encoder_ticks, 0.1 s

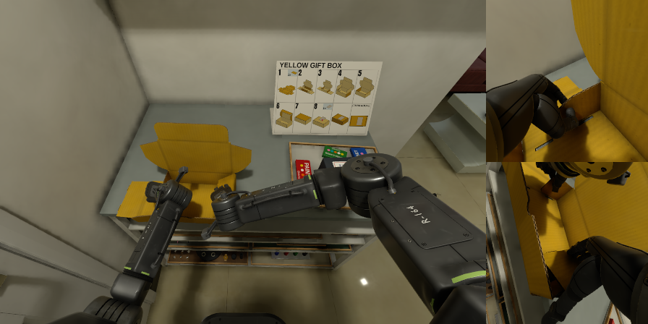R joints 66 10 -112 94 20 -68 75, 452 58 823, 13 -21 -97, 85 53 0, 81, tips 11 -24 97, 17 87 104, 4 91 105, -11 91 102, -26 94 82. L joints 8 8 -14 88 -36 -75 108, 533 277 800, 46 1 -89, -15 -98 -9, 0, tips 17 -30 91, 16 -42 91, 6 -38 53, -9 -36 47, -18 -35 42. Torso joints 790. Base. Camera 129 1 1455, 63 0 -78, 0 -100 0
2803,2158,778,3123,2276,1278,2897,81,11,-24,97,17,87,104,4,91,105,-11,91,102,-26,94,82,2135,2139,1889,3053,1637,1198,3274,0,17,-30,91,16,-42,91,6,-38,53,-9,-36,47,-18,-35,42,790,0,0,2048

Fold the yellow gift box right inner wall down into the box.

2781,2134,795,3102,2269,1224,2942,81,11,-24,97,17,87,104,3,90,106,-10,90,102,-27,94,81,2136,2139,1889,3051,1636,1199,3275,0,19,-47,81,20,-27,79,6,-37,53,-9,-35,47,-18,-35,43,790,0,0,2048
